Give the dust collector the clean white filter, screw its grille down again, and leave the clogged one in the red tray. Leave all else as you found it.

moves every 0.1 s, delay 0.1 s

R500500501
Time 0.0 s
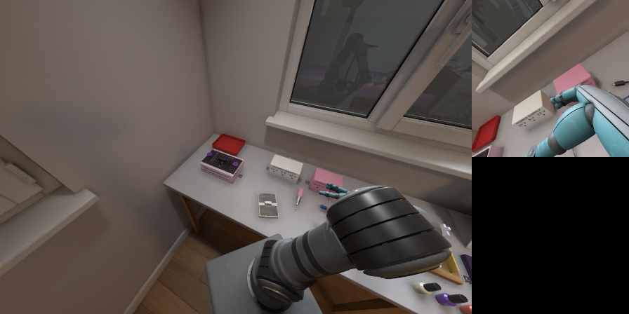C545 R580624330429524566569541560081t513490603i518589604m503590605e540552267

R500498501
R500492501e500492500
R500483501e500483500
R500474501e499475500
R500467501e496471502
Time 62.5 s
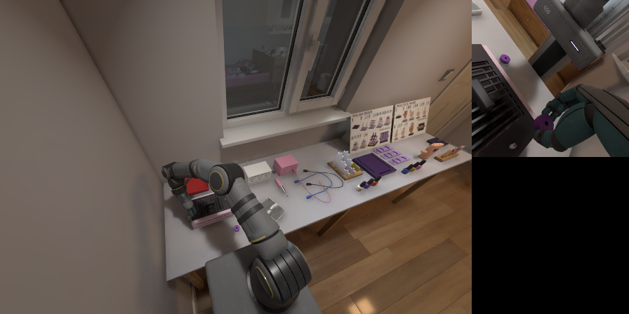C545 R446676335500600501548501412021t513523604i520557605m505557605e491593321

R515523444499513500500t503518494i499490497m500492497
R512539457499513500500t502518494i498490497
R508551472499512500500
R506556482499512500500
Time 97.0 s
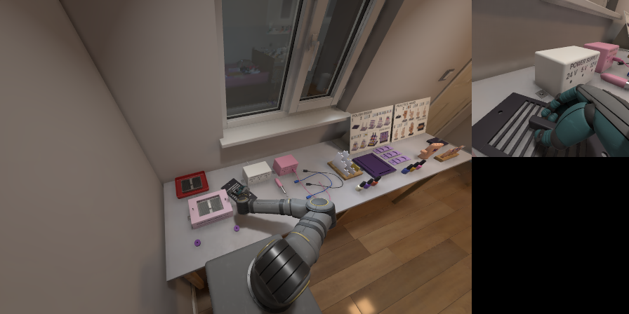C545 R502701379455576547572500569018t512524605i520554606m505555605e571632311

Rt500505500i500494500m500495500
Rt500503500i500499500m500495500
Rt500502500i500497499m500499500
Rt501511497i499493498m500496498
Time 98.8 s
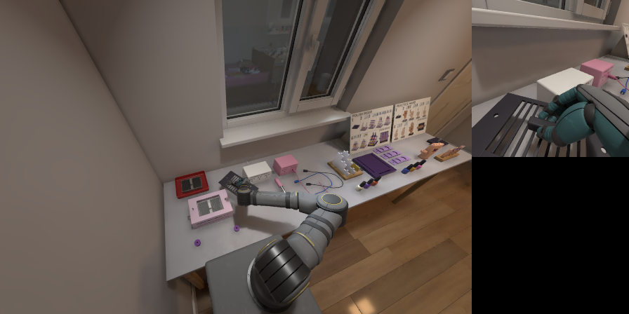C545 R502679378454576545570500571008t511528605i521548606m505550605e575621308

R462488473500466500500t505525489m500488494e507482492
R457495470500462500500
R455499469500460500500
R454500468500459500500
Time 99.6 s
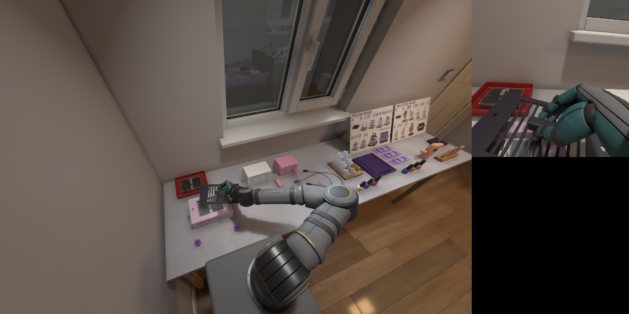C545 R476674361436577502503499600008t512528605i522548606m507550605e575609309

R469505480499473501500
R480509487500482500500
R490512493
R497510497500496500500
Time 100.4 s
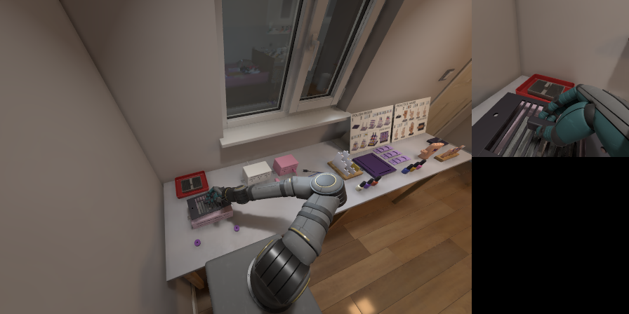C545 R464677352439577479468500595008t513528605i522548606m507550605e568604316

R500501501500502500500
R500501501500503500500
R500502501500504500500
R500502500500505500500
R500502500500505499500t506526488
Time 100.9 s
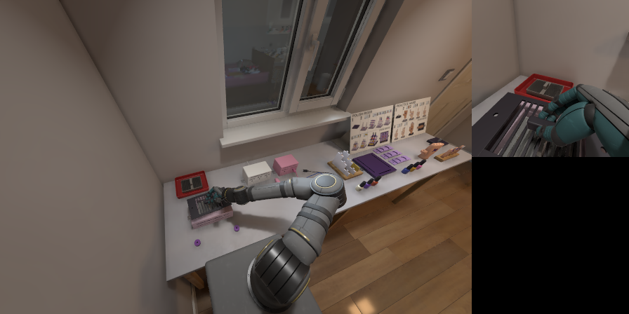C545 R464678352439577481470500595008t513528605i522548606m507550605e568606315

R500502500500505499500
hold
hold
hold
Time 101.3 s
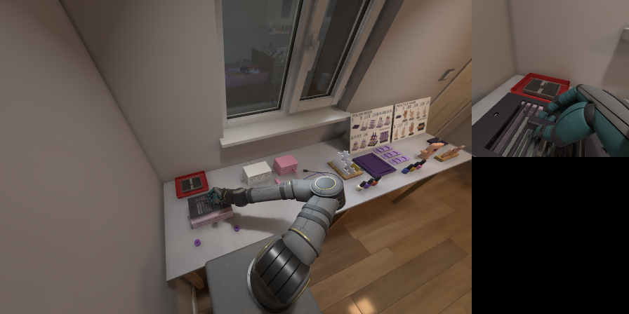C545 R464679352438577484475500597008t513528605i522548606m507550605e569608315

hold
R501501501
R501502501500499501500
R501504501
R501505501
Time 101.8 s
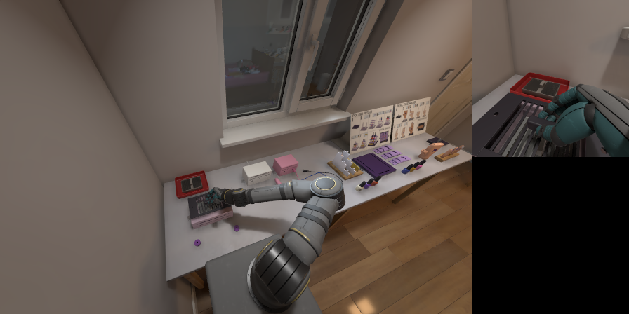C545 R464679353438577484475500597008t513528605i522548606m507550605e569609315

R500506501
R500506500
hold
hold
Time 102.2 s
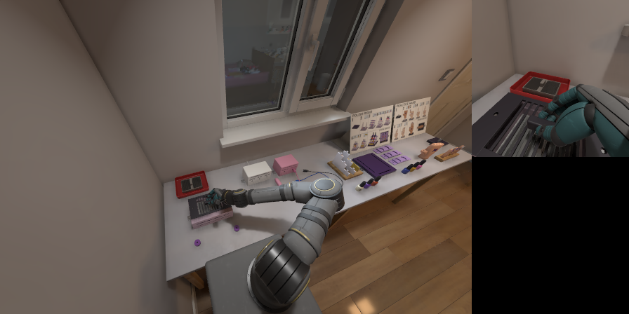C545 R464681353438577484475500597008t514528605i522548606m507550605e569611315

hold
hold
R500502500
R500505500
R500507501
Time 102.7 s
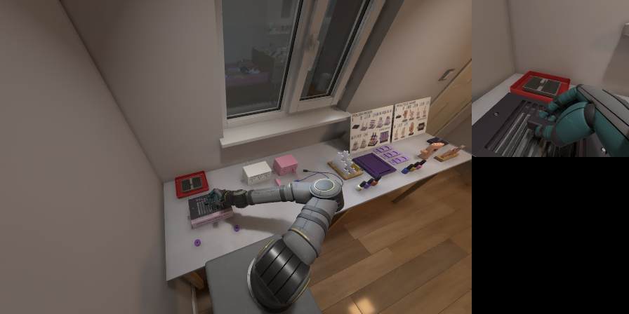C545 R464682353438577484475500597008t514528605i522548606m507550605e569611315

R500507501t505520493i496489496m498491496
R500505501t502507498i499496499m499497499
R500503500t500499500i501500500m500501500
Rt500499500i501501500m501501500
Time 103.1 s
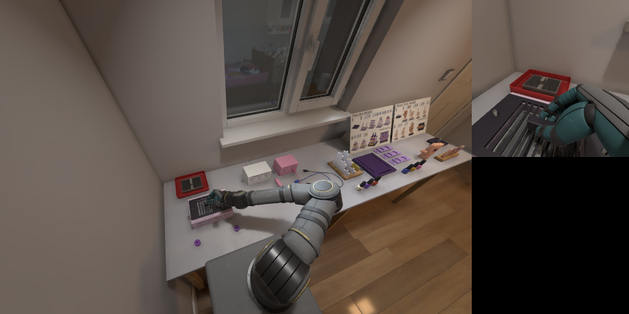C545 R464684353438577484475500597010t514528605i521549606m506550606e569613316

Rt500499500i500502500m501502500
Rt500498500i500502500m500502500
Rt500495499i500507499m500505499
Rt500491499i499510499m499509499
Rt500493500m499508500
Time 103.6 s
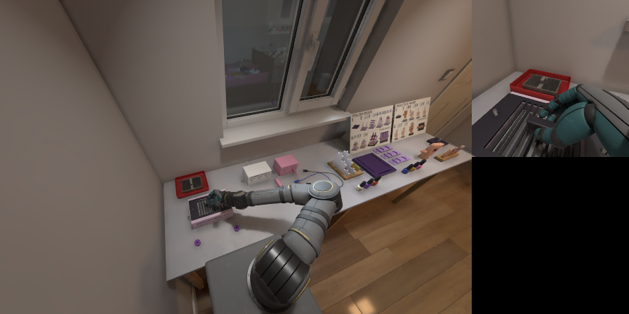C545 R464684353438577484475500597016t513524605i522552606m507553605e569614316

Ri498505500
R500499501t500499500
R500490501500498499500t500495500i499506500m499506500e500488500
R500481501500494498500t500493500i500507500m499507500
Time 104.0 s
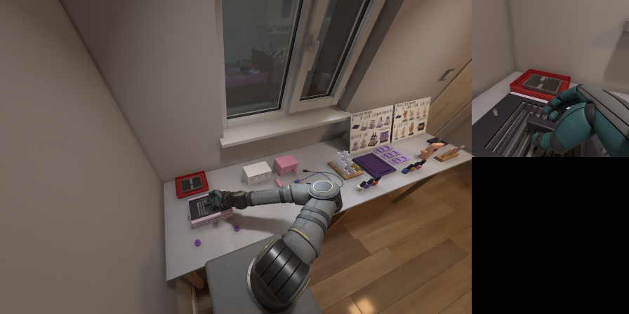C545 R464684353438577484475500597031t513518605i520561605m506561605e569614316

R499481501502478495500
R497485502504460492500m500503500
R496489504508444490500
R495489505510434490500
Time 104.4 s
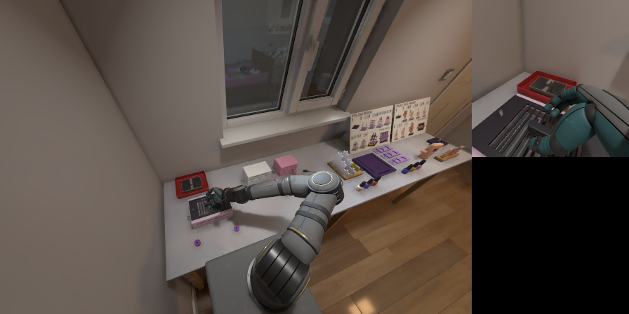C545 R464680352445579475458500591044t513511605i520567605m505568605e564601318

R495488503512430491500
R496490499514428492500
R494490486516427494500
R490491470516427496500
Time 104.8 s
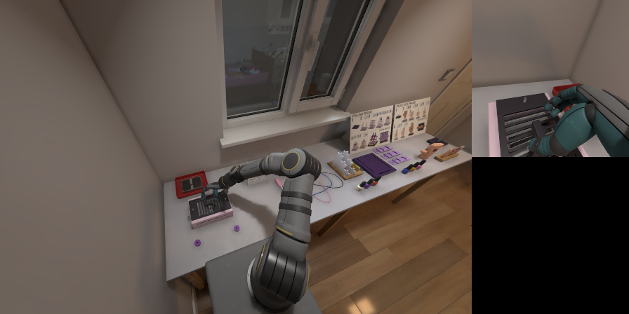C545 R463677352478588457409498542044t513511605i520568605m505568605e541586324

R485493451516427500500
R481496437516427503500
R480498427515427507500
R479500424513426509500
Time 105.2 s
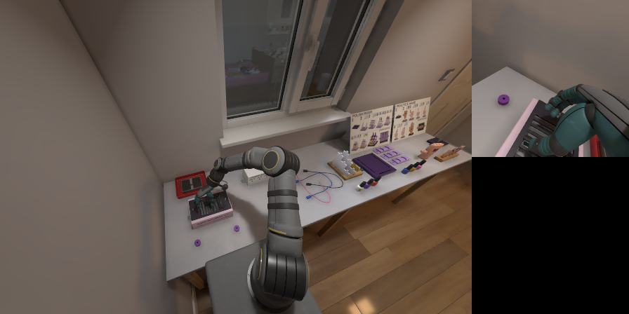C545 R460675341510595470406499467044t513511605i520568605m505568605e528585327

R481505428510426512500
R484513436508428513500
R489526451505433514500
R493536467502440513500
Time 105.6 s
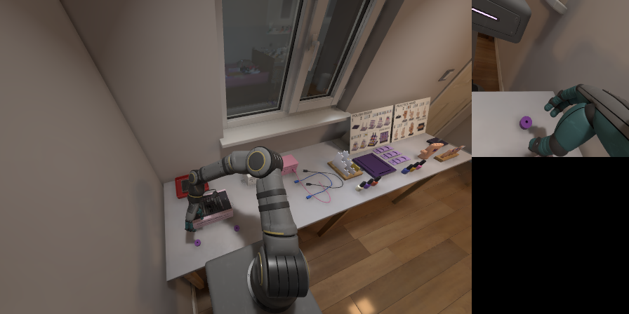C545 R454677320513599493457500410044t513511605i520568605m505568605e517586327

R496537482500451511500
R499532490499464508500
R500521496499478505500
hold
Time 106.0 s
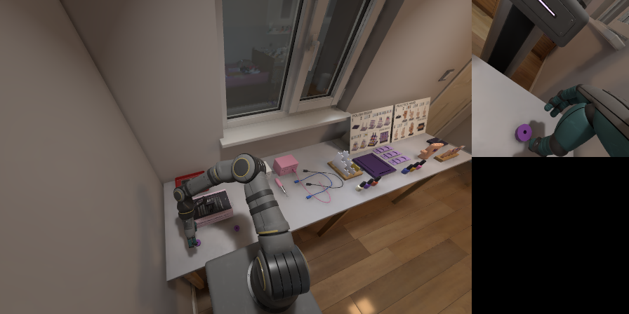C545 R451687312502600500513500401044t513511605i520568605m505568605e507594328

hold
hold
hold
R501508500t500502500i500498500m500498500
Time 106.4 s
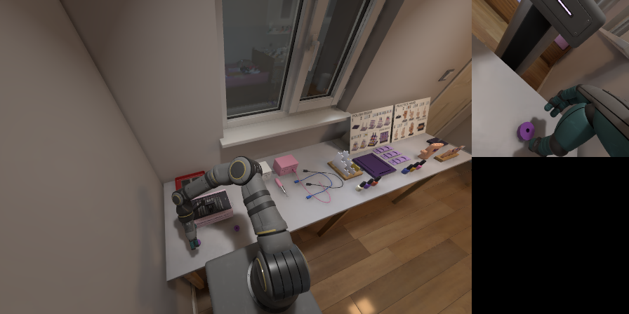C545 R451690311500600500523500403044t513511605i520568605m505568605e505597329

R501516500t500506500
R501522500t500502500
R501523500
R501521500
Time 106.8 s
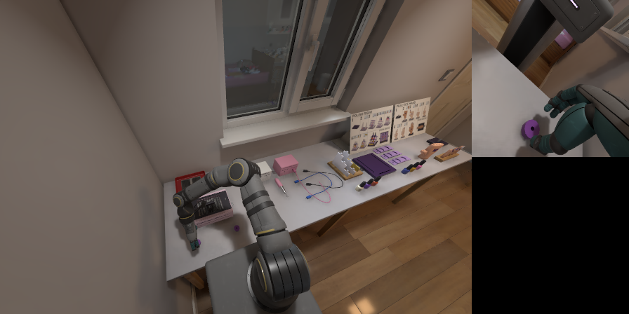C545 R451695311500600500522499403039t513514605i520566605m505566605e504599329

R501518501t500503500i500497500m500497500
R501516501t500505500i500495500m500495500
R501513501i500495500m500495500
R501509500t500504500i500495500m500495500
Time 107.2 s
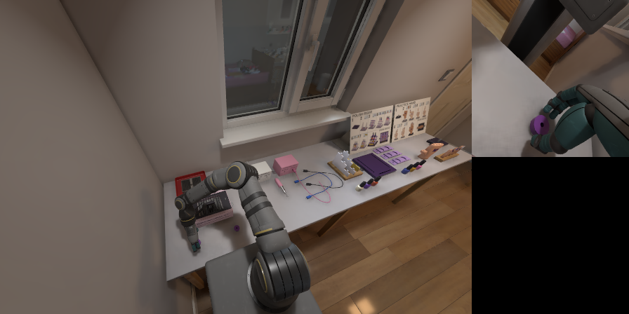C545 R452701311500600500522500403034t513516605i520563605m505563605e502603330

R501505500t500504500i500495500m500495500
Rt500504500i500495500m500495500
Rt500505500i500494500m500495500
Rt500502500i500494500m500495500
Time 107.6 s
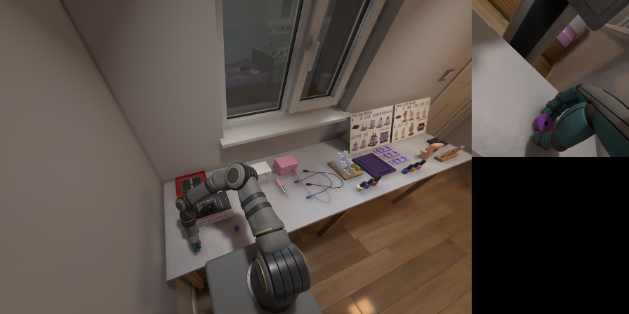C545 R452703311500600500522500403024t513520605i520557606m505557605e502605330

Rt500504499i499498499m500498499
Rt501512497i499496498m500496498
Rt501520494i499493497m500494497
Rt502520494i499491498m500492497
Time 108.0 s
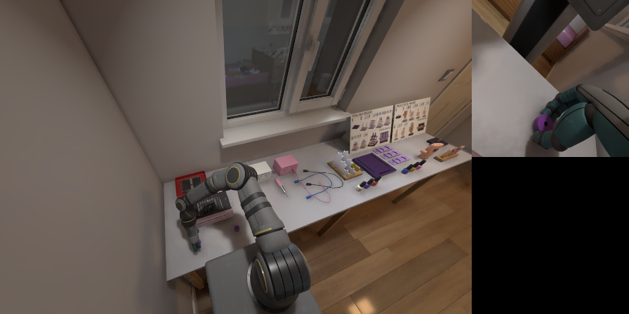C545 R452703311500600500522500403022t513521605i520556605m505556605e502605330

Ri499490498m500491497
R500498500i498490497
R500490501500499500500
R500479502500497500500i498490497
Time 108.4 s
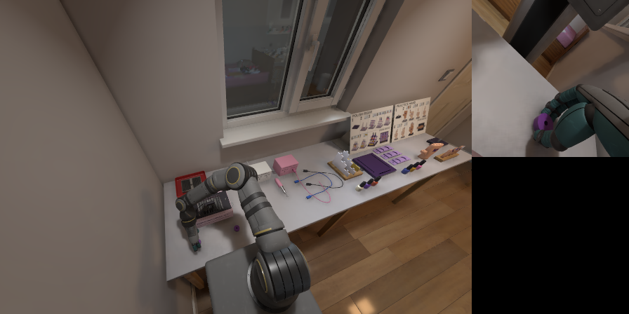C545 R452702311500600500522500403020t513522604i520556605m506555605e502605330

R500463504500495500500
R499450507500492500500
R498441511500490500500
R497439516500488500500
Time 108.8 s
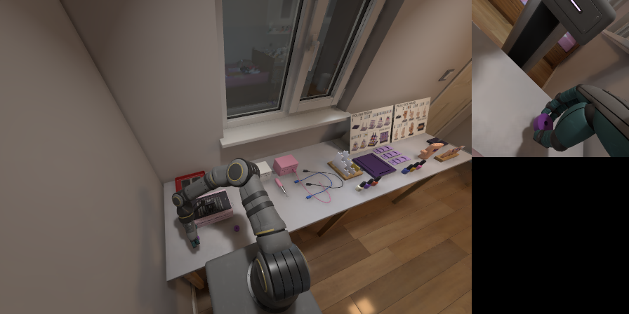C545 R451692312500600500528500404020t513522604i520556605m506555605e503599329

R494449527500487500500
R490462539500487500500
R487478553500487500500
R484489561500488500500
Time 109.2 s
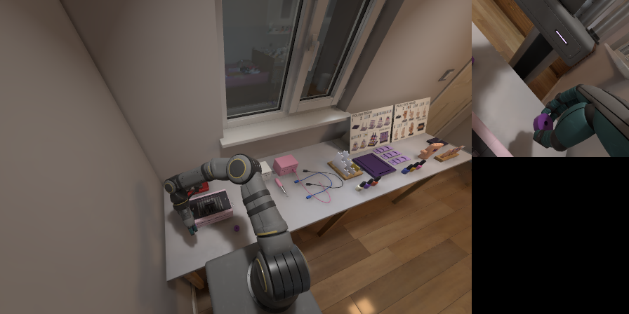C545 R449676321500600500540500408020t513522604i520556605m506555605e504592327

R485496562500489499500
R487499557500490499500
R490502544500492499500
R494504531501494500500
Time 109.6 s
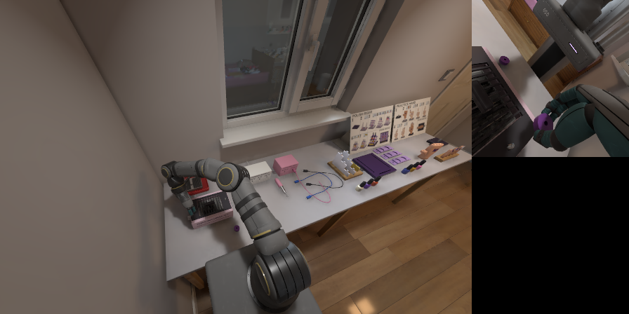C545 R445675339500600499551499414020t513522604i520556605m506555605e495601326

R497504518501496500500
hold
hold
hold
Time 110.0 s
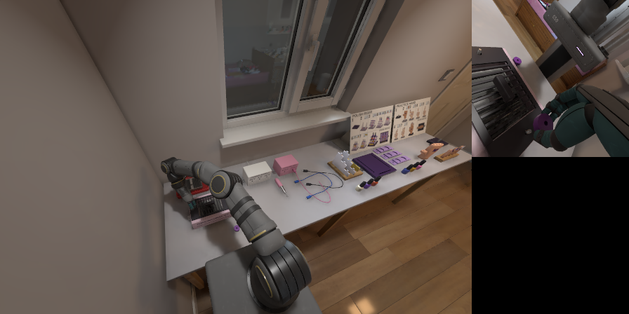C545 R444676345500600500554500416020t513522604i520556605m506555605e489607324

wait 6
R501505499
R500510499
R500514499
R500513500
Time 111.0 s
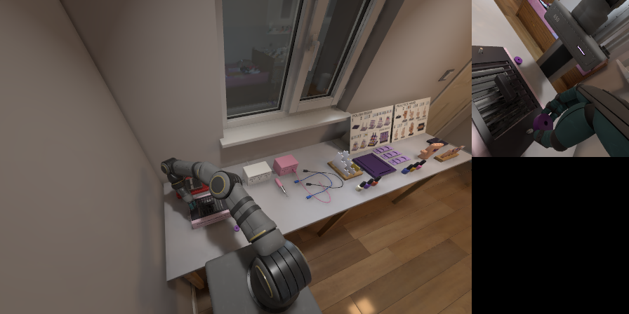C545 R444677345500600500555500416020t513522604i520556605m506555605e489608324

R500511500
R501509500
R501507500
R501506501
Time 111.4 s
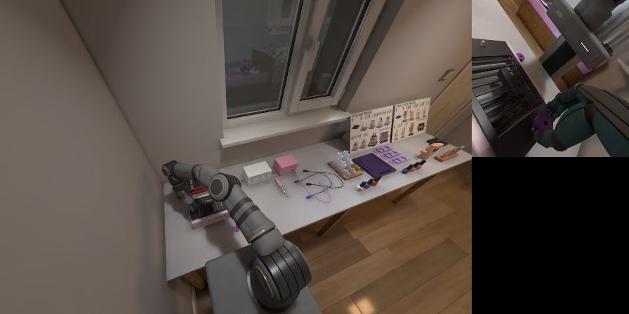C545 R444681345500600500555500416020t513522604i520556605m506555605e488611324

hold
hold
hold
R501500500
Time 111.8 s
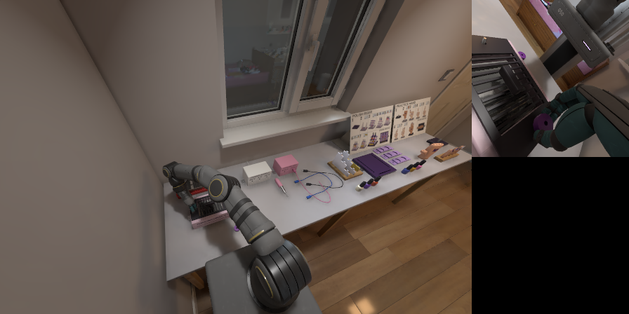C545 R444683345500600500555500416020t513522604i520556605m506555605e488612324

hold
hold
R501502500
R501503500500504500500
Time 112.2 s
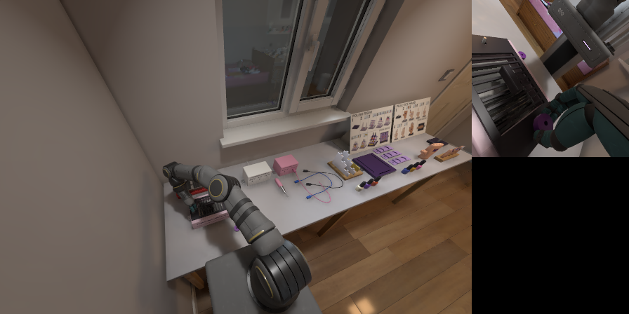C545 R444683345500600500555500416020t513522604i520556605m506555605e488612324

R501504500500523500500
R501502501500545501500
R501501501500564501500e549484524
R502499501500574501500
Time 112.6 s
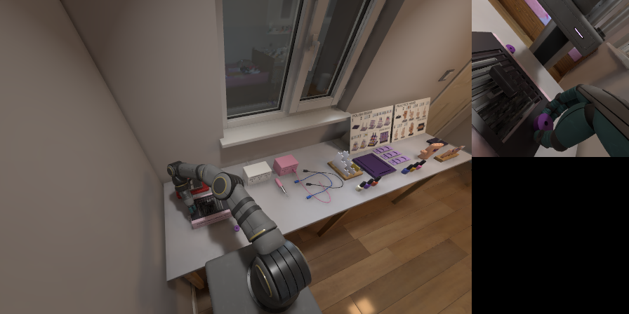C545 R444684345500600500532500405020t513522604i520555605m506555605e491612325

R501499501500578500500
R501499500499579500500
R502499500499580500500
R502499500499580501500
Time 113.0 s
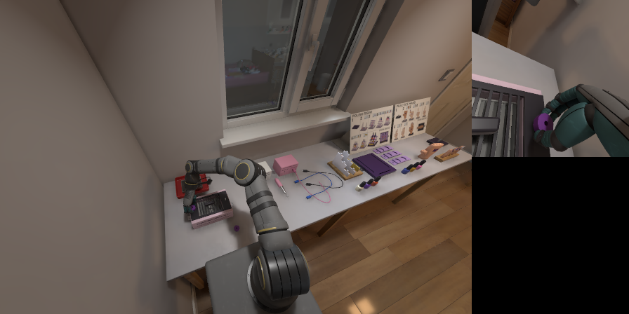C545 R443684345500600501454501411020t513522604i520555605m506555605e509603331

R502499500499580501500
R502499500500579501500
R502499500500579501500
R501500499500579501500t504520494m499492497
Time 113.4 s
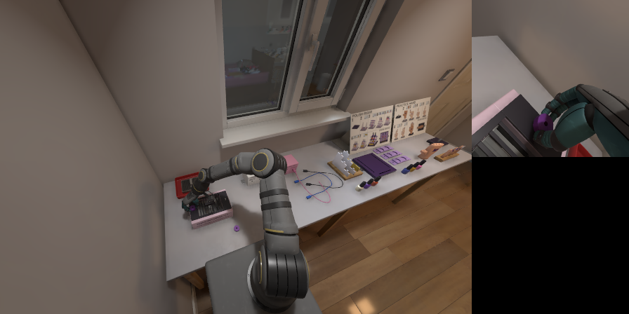C545 R443684345501600500403501475020t512522604i520555605m506555605e522589329

R501500499500579501500
R501499500500579501500e435458450
R501498501501580500500e428469445
R501498502502580500500
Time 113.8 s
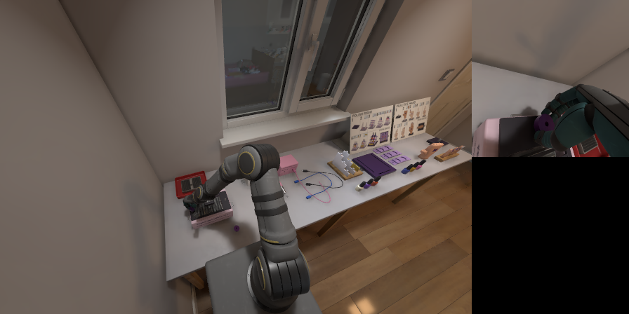C545 R443684345500600498416501555020t512522604i520555605m505555605e511574318

R501497502502580500500
R501498502502579499500e454508474
R501498501501579499500
R501499500500579499500i499493498m500494498
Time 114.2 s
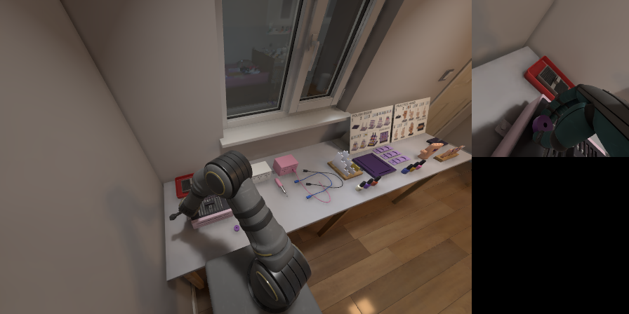C545 R443684346499600500485499599021t513520605i520553605m505553605e493571306

R501499499499579499500
R500499499499579499500
R500499499499579500500
R500499499499579500500
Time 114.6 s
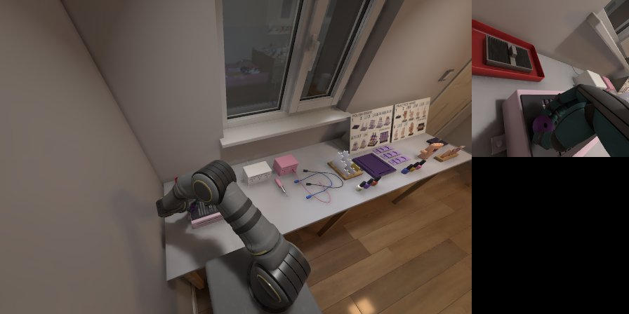C545 R444684346500600501563500578021t512520605i520553605m505553605e484579307

R500499499499579500500
R500499500499579500500
R499499500499579500500e500553521
R500500501499578501500e508551526
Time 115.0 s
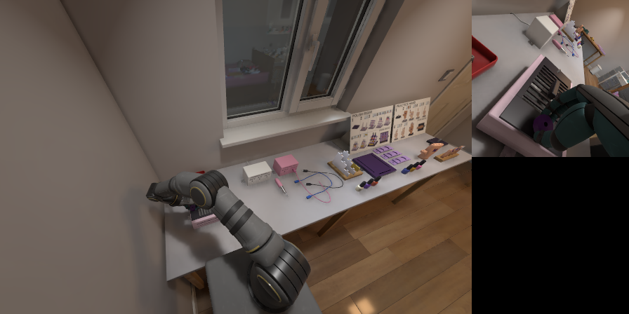C545 R444684345500600500600500505020t512521605i520555605m505554605e479594311

R500500501500579501500e521546530
R501500501499579500500e529538531
R502500501499580500500i499490497m500491496e540527535
R502500502499576500500t502514496i499492498m500494497e550516534
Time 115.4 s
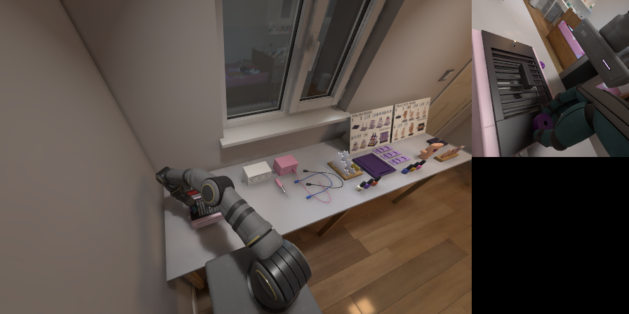C545 R444684345500600501572501430020t514522605i520556606m505555605e483609319

R502499502499559500500t501505499i500498500m500498500
R501499502499539501500t501500500i500501500m500501501e536505519
R501499501499520501500t501499500i500502500m500501500
Rt501499500i500503500m500502500
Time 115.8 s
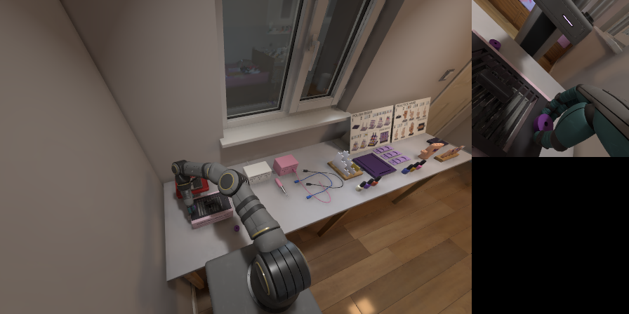C545 R444684345500600500519500402023t512520605i521556606m505556606e496612328

Rt501498500i500503500m500502500
Rt501495500i500506500m500506500
Rt501492500i499508500m500510500
Rt500494500m500508500
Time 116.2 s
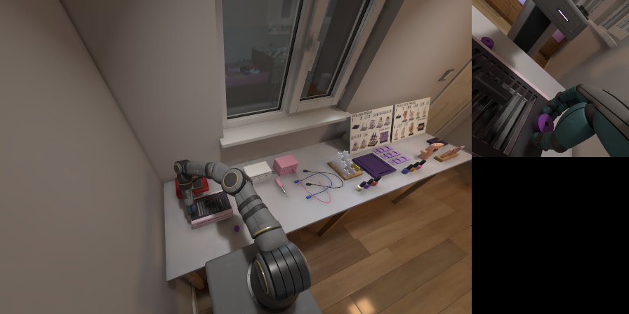C545 R444684345500600500515500401031t513517605i521561606m505560606e498613329

Rm500504500
R500499500500495500500i500501500
R500499500501476500500
R500499500501455500500
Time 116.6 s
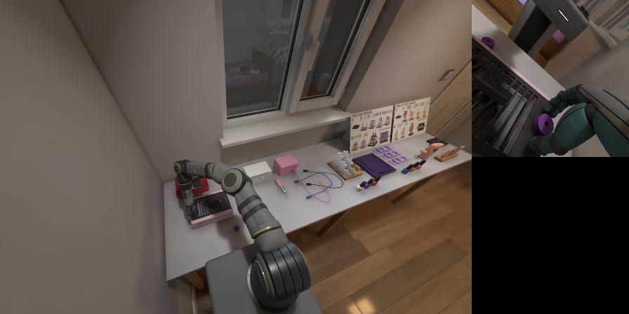C545 R444684345500600500517500401041t513513605i520566606m505566606e498613329

R500500500501438500500
R500499500500430499500
R501499500500427499500
R500498501500425499500
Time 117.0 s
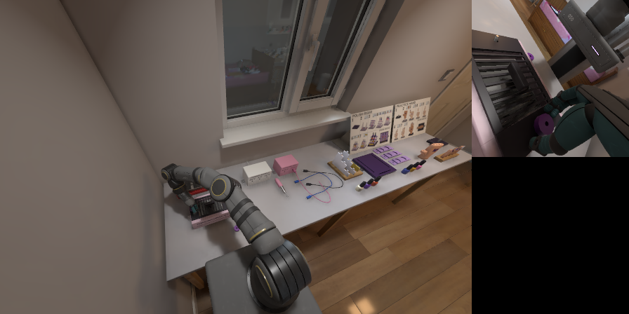C545 R444684345499600500570501429041t513512605i520566606m505566606e489614324

R501498501500425499500
R500498500501425499500
R501499500501426499500
R501499500500426499500
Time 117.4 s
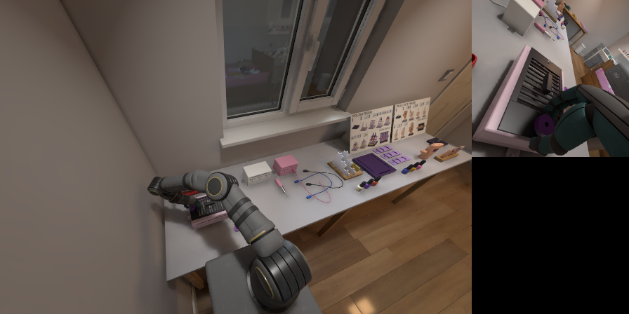C545 R444684345500600500600500500041t513512605i520566606m505566606e486607322

R501499500500426499500
R501499500500426499500
R501499499500426500500e532463503
R501499499500425500500
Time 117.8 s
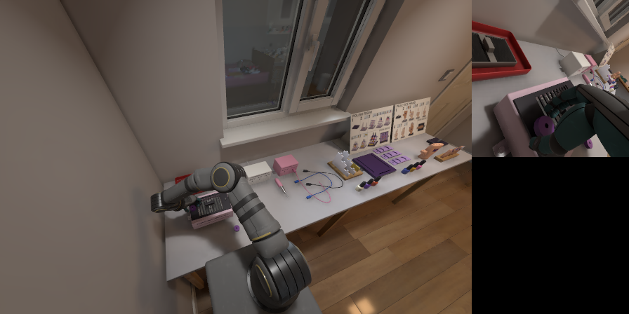C545 R444684346500600500570500571041t513512605i520566606m505566606e492595322

R502499498500426500500
R502499498500426500500
R502500498500426499500e544474501
R502500498500426499500
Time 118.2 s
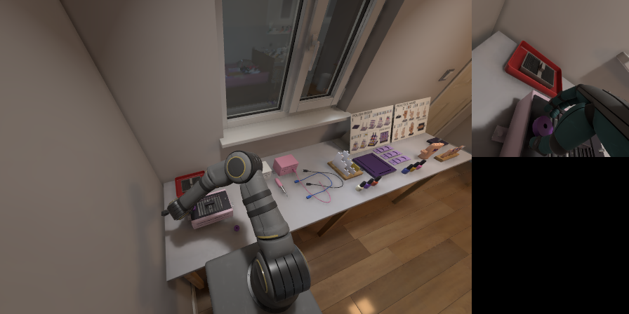C545 R443683346500600501499499600041t513512605i520566606m505566606e503584323

R502500499499426500500
R502500499499426500500
R502500500499426500500
R502500500500426500500
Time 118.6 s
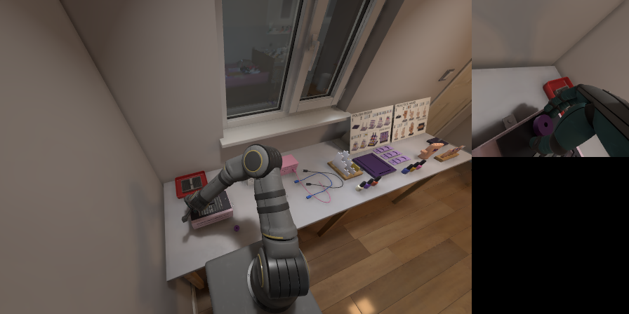C545 R443684345501600500428500569041t513512605i520566606m505566606e515578322

R502499501500426501500
R502499502499426501500e489511506
R502499502499426500500
R502499502499426500500
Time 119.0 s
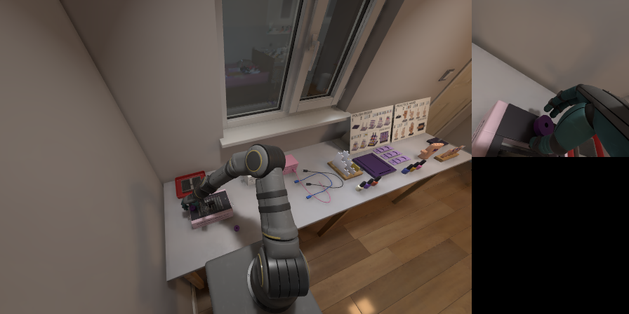C545 R443684345500600501400500497041t513512605i520566606m505566606e517578323

R502499502499426499500
R502499502500426499500
R502500502500426499500
R500500502500426499500t500504500i500496500m500496500
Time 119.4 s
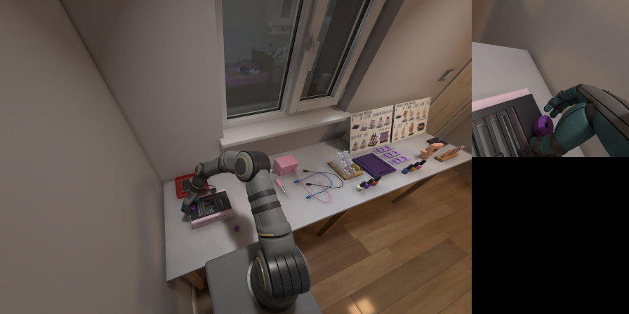C545 R444684345499600500432500427041t513512605i520566606m505566606e509587326

R500500502500427499500t500506500i500494500m500494500
R499500502500427499500
R499499501500427499500t500506500i500494500m500494500
R499499500500431499500t500505500i500494500m500494500
